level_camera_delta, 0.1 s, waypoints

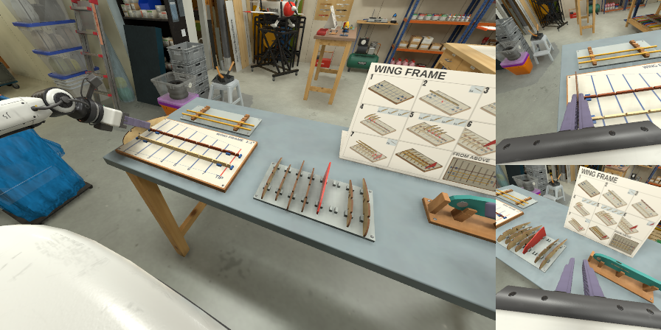R 408 252 163, 2 67 74, 100 -1 -3, 20. L -382 361 606, 31 65 70, 91 0 -41, 3. Base. Head 28 43. Camera 403, 0 68 73, 100 0 0

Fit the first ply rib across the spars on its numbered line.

R500500500500501500500 L500514500501501499497 B500500501 E500500
